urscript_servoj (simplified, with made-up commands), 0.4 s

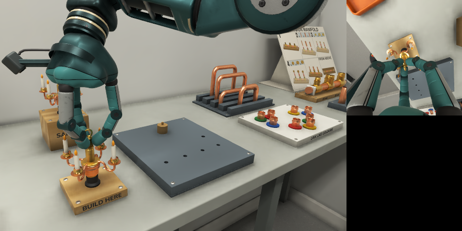R joints -11 32 68 41 -105 87, 517 153 93, 0 1 -100, 39 -92 0, 7, tips 0 -11 152, 11 6 152, -11 6 152. Torso joints 825. Camera 164 362 286, 60 -72 -36, -76 -65 4
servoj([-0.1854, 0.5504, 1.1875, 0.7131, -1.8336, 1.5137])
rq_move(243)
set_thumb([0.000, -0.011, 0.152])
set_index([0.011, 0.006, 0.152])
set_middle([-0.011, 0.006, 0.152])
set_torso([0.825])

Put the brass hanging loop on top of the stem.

servoj([-0.1854, 0.5500, 1.1864, 0.7129, -1.8324, 1.5126])
rq_move(227)
set_thumb([0.000, -0.017, 0.152])
set_index([0.015, 0.009, 0.152])
set_middle([-0.015, 0.009, 0.152])
